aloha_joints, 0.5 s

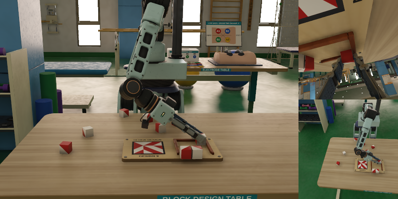R joints -3 66 -18 86 77 75 28, 565 138 45, 1 82 -57, -100 0 -1, 31. Torso joints 375. Base. Camera 1600 -66 446, -97 3 -26, 3 100 1
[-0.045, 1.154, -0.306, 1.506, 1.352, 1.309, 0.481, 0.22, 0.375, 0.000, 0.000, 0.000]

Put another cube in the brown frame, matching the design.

[-0.045, 1.154, -0.306, 1.506, 1.352, 1.309, 0.481, 0.33, 0.375, 0.000, 0.000, 0.000]
